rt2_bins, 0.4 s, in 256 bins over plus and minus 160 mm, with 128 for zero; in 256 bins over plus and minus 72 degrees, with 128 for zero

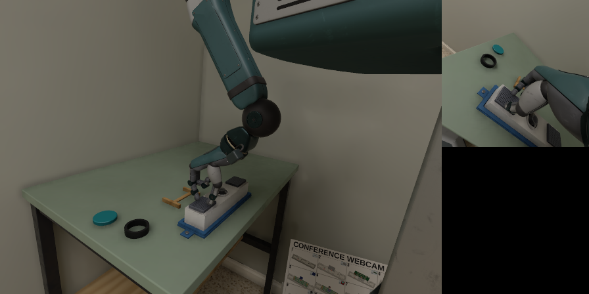R 309 137 872, 0 0 -100, 90 43 0, 11, tips 15 28 124, 15 65 125, 6 43 75. Base. Camera -107 387 1133, 79 -55 -26, -55 -83 8

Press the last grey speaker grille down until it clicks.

0 127 127 123 128 128 128 225 128 128 128 128 128 128 128 128 128 128 128 128
